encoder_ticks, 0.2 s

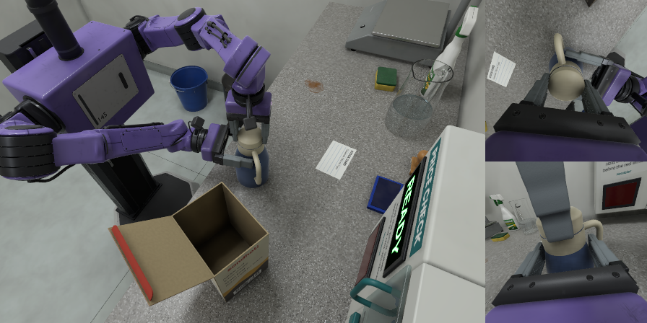R joints 122 17 50 114 -14 78 106, 601 10 122, 96 26 -7, 26 -96 0, 81. L joints 111 -3 85 36 -25 -130 -163, 600 10 174, 0 -1 -100, -95 -32 1, 62. Torso joints 687. Camera 838 -411 718, -32 51 -80, 88 47 -6
3436,2244,2620,3344,1889,2939,3251,81,3316,2013,3019,2463,1768,564,192,62,687

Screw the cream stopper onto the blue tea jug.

3435,2257,2618,3350,1875,2916,3260,72,3314,2016,3022,2468,1757,564,167,52,687
